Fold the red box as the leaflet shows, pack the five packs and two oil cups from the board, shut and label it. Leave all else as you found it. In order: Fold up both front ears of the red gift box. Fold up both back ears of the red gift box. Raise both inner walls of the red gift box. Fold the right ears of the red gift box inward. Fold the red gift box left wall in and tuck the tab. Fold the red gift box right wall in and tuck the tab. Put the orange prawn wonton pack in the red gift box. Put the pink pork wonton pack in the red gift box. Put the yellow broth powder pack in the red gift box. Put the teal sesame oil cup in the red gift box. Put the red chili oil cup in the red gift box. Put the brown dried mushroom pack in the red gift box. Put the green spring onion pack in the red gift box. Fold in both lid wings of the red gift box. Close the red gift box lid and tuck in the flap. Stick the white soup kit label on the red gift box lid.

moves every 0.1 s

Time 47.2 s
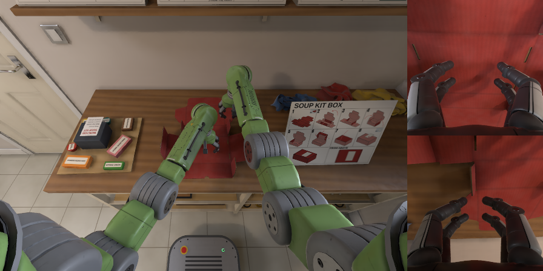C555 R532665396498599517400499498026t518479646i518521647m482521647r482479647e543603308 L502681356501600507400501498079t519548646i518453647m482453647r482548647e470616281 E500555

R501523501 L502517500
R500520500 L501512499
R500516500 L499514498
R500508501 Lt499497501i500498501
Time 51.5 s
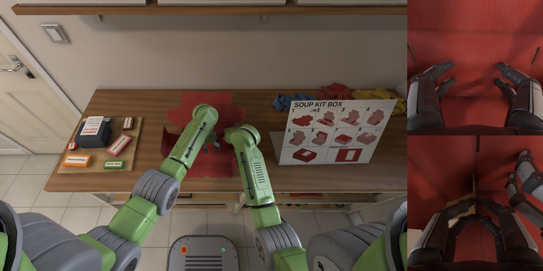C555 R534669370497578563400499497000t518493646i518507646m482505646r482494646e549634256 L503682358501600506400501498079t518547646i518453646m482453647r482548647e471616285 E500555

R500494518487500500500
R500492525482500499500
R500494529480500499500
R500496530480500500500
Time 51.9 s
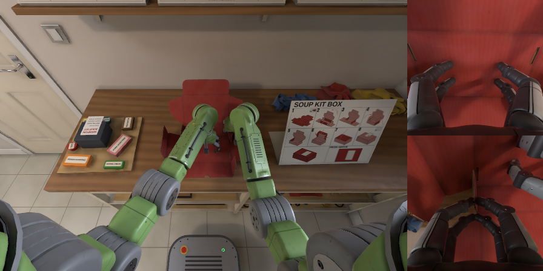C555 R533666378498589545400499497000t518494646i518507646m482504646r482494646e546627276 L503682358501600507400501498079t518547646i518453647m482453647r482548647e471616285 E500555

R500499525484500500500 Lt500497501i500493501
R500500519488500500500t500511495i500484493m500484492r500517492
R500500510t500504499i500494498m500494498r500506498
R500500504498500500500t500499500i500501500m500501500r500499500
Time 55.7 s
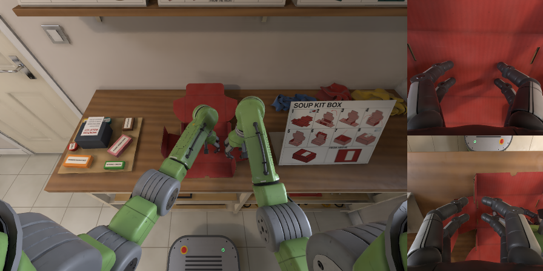C555 R535658338499600501400499497023t518481647i518520647m482520647r482480647e548616265 L503683358501600507400501498079t518547646i518452646m482453647r482548647e471616285 E500555

R498520500 Lt500499501
R498529500
R499529501500501500500
R500525500
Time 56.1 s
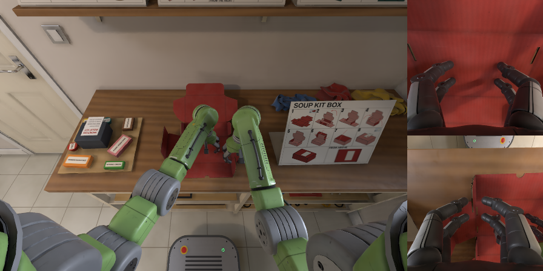C555 R534669338499600500400499498023t518481647i518520647m482520647r482480647e548621264 L503683358501600507400501498079t518548647i518453647m482453647r482548647e471616285 E500555

R500516501
R500508501
hold
hold
Rt500503500i500497500m500497500r500503500
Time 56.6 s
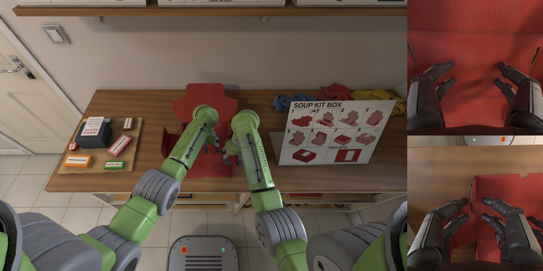C555 R534672338499600500400499498023t518481647i518520647m482520647r482480647e548623263 L503683358501600507400501498079t518548647i518453647m482453647r482548647e471616285 E500555

Rt500505500i500495500m500495500r500505500
Rt500505500i500495500m500495500r500505500 Li500490501
Rt500505500i500495500m500495500r500505500
Rt500505500i500495500m500495500r500505500
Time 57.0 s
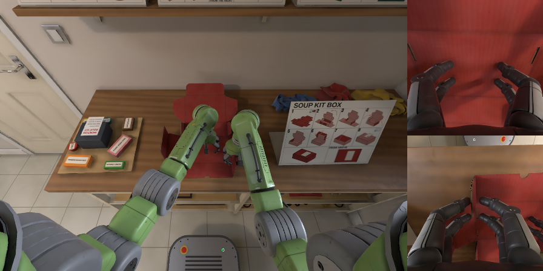C555 R534672338499600500400499498013t518486647i518515647m482515647r482485647e548623263 L503683358501600507400501498079t518548647i518453647m482453647r482548647e471616285 E500555

Rt500505500i500495500m500495500r500505500
Rt500505500i500495500m500495500r500505500 Li500490500
Rt500505500i500495500m500495500r500505500
Rt500505500i500495500m500494500r500506500
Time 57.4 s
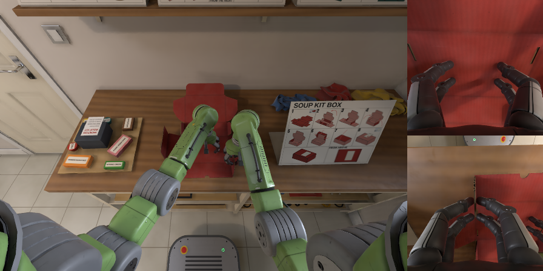C555 R534672338499600500400499498002t518492647i518510647m482509647r482491647e548623263 L503683358501600507400501498079t518547647i518453647m482453647r482548647e471616285 E500555

Rt500503498i500495498m500496498r500504498 Lt500499501
Rt500508495i500487493m500489494r500511494
Rt500514492i500479488m500481489r500519489
Rt500516491i500478487m500480488r500520488 Li500490500
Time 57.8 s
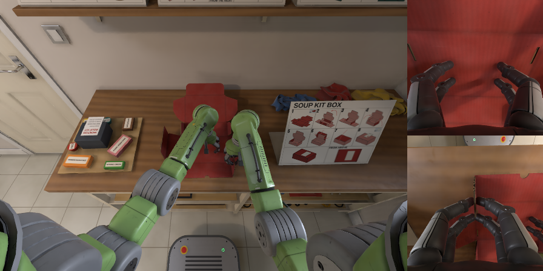C555 R534672338499600500400499498000t518493646i518507646m482505646r482494646e548623263 L503683358501600507400501498079t518547647i518453647m482453647r482548647e471616285 E500555

Rt500516492i500478488m500480489r500520489
hold
Li500490500
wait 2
R500498505
R500496510
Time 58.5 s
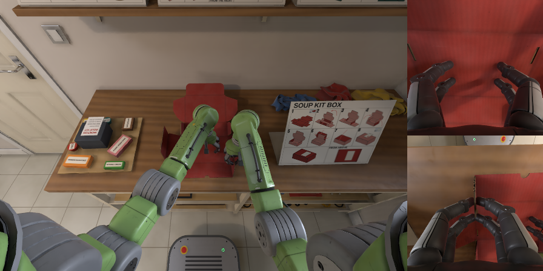C555 R534672338499600501400499498000t518494646i518507646m482505645r482495645e548623264 L503683358501600507400501498079t518547647i518452646m482453647r482548647e471616285 E500555

R500496517
R500496521
R500498524
R500501525
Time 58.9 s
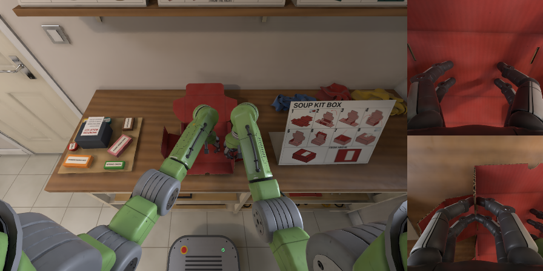C555 R534670345499600500400499498000t519494646i518507646m482505645r482495645e547621271 L503683359501600507400501497079t518547647i518452646m482453647r482548647e471616285 E500555

R500505525
R500509523
R499513521
R500517519
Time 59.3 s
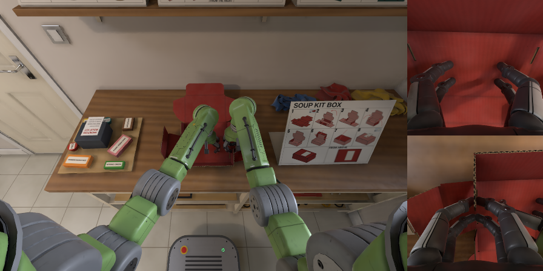C555 R534672353499600500400499498000t519494646i518507646m482505645r482495645e546620279 L503683359501600507400501497079t518547647i518452646m482453647r482548647e471616285 E500555

R500520516
R500522513 Li500490501
R500520509 Lt501500500
R500517505
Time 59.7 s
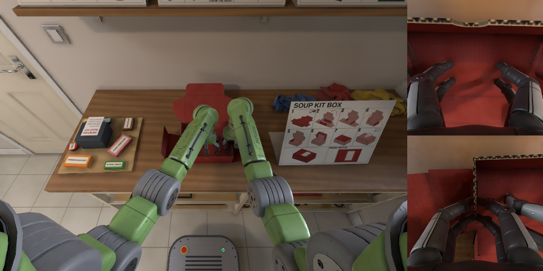C555 R533679359499600500400499498000t518494646i518507646m482505645r482495645e545621284 L503683358501600507400501498079t519547647i518452647m482453647r482548647e471616285 E500555

hold
R501507500 Lt500500501
hold
hold
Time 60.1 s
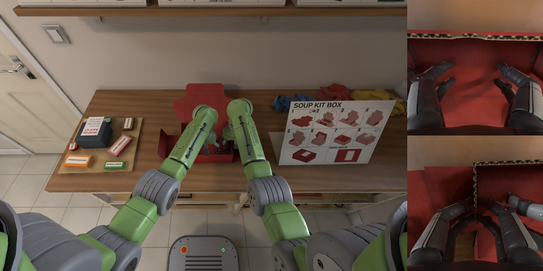C555 R533680360499600500400499498000t518494646i518507646m482505645r482495645e545621285 L503683359501600507400501498079t519547646i518452647m482453647r482548647e471616285 E500555

L500515497
L500510497
L499500497498499500500i500490500
Rt500515492i501479489 L498485497496500500500t500501500
L498464499495500500500i500493499m500501500r500499500
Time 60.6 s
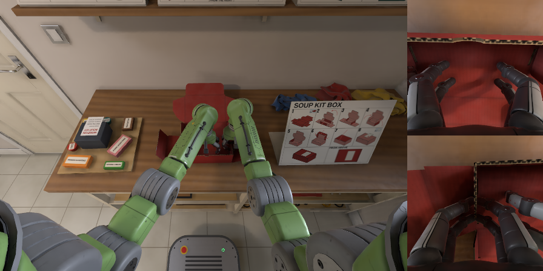C555 R533680359499600500400499498000t519494646i518507646m482505645r482495645e545621283 L502681357501600503400501498088t519547647i518444647m482453647r482548647e471615284 E500555

L498452498493500500500t500494499i500510500m500509500r500491500
L499452492490500500500t500500499i500500499m500499500r500501500
L499463481488500500500t500501500i500504500m500497500r500502500
L500478466487500500500i500504500
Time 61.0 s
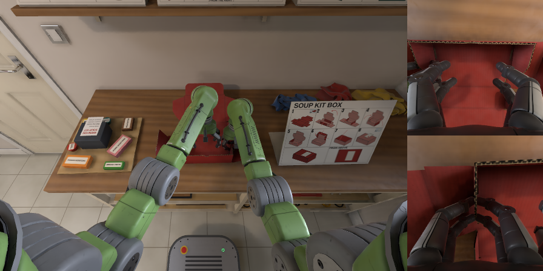C555 R533680359499600500400499498000t519494646i518507645m482505645r482495645e545621283 L502664353501600492400501497084t519546646i518446647m482454647r482546647e471604287 E500555

L500490459487500500500i500505500
L500496463488500500500i500504500r500501500
L500498475491500500500i500502500
L500500487i500502500
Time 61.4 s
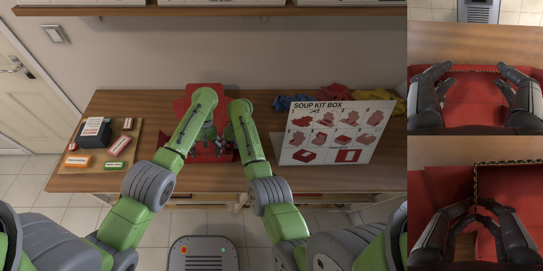C555 R533680360499600500400499498000t518494646i518507646m482505645r482495645e545621283 L502661339502597478400501497080t519547647i518451647m482452647r482547647e470600283 E500555

hold
hold
hold
L501506497
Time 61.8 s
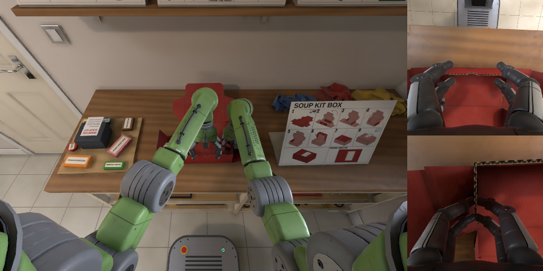C555 R533680359499600500400499498000t519494646i518507646m482505645r482495645e545621283 L502661338502597476400501497079t519547647i518452647m482452647r482547647e470600282 E500555

Ri501479489e500502499 L502514495500499500500e500512497
Ri501479489 L502522495500498500500
Ri501479489 L502527498
Ri501479489 L500535498
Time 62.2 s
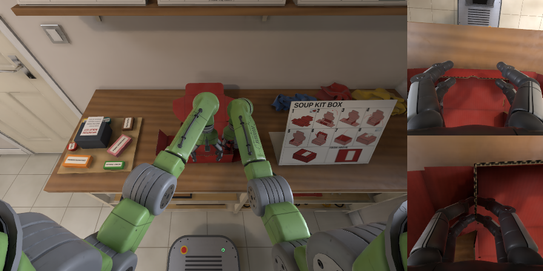C555 R533680360499600500400499498000t518494646i518507646m482505645r482495645e545620284 L503665338502597477400501495079t519547647i518452647m482453646r482549645e470603282 E500555

Ri501479489 L498545497r500497502
Ri501479489 L498553497r500495505
R499502504i501479489 L501479510502500499500
Ri501479490 Lr500499500
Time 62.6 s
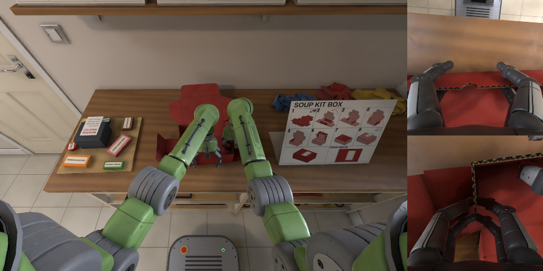C555 R533680360499600500400499498000t518495646i518507645m482505645r482495645e545620283 L503678337500597475400499495079t519547647i518452647m482452647r482548647e471607282 E500555

Ri502479489
Ri502479489
R500502496i502479489
Ri502479489
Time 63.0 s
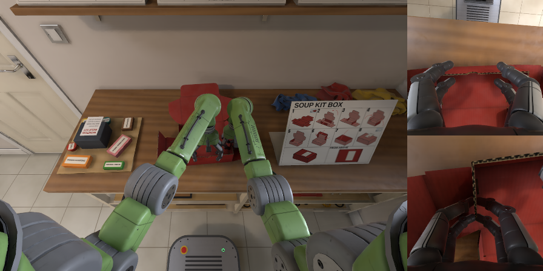C555 R533679360499600500400499498000t518494646i518507646m482505645r482495645e545620283 L504667338500598479400499495079t519547647i518452647m482452647r482547646e471603282 E500555

Ri502479489 L499500499499498499500
Ri502479489 L498502496498496499500
Ri502479489 L497506494498495499500
Ri502479489 L497512494499495499500
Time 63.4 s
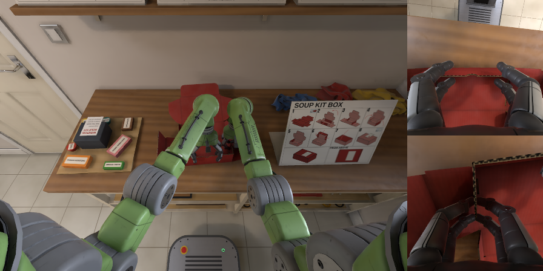C556 R533680360499600500400499498000t518494646i518507646m482505645r482495645e545620283 L503668337502597477400500491079t519547647i518452647m482452647r482547646e470604281 E500555

Ri502479489 L498518496499497499500
Ri502479489 L499523497
Ri502479489 L500524498
Ri502479489 L500524497
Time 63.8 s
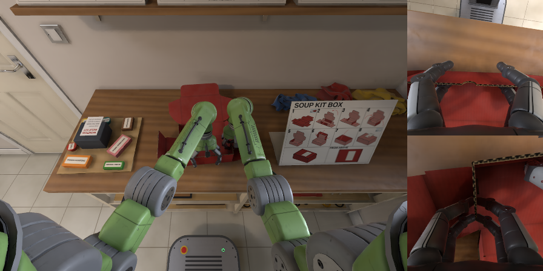C555 R533680360499600500400499498000t518494646i518507646m482505645r482495645e545620283 L503675336503597476401500488079t519547647i518452647m482452647r482547646e470608281 E500555

Ri502479489 L500521497
Ri502479489 L500518498
Ri502479489 L500513499
Ri502479489 L499512498
